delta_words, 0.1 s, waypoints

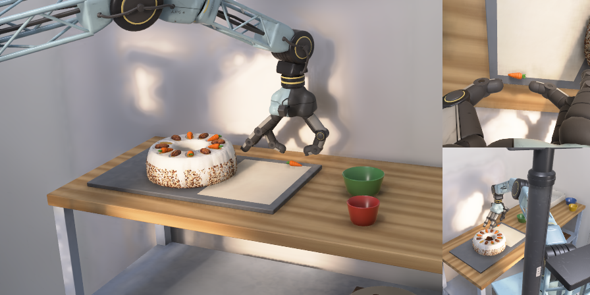R 151 622 1789, 0 100 1, -91 -1 42, 47, tips 0 -36 158, 30 124 157, 0 34 160, -30 125 157. Base. Camera 669, -2 32 95, 100 6 0

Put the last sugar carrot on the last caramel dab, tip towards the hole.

R down 4 open 1t500500500i500500500m500500500r500499500 B501500500
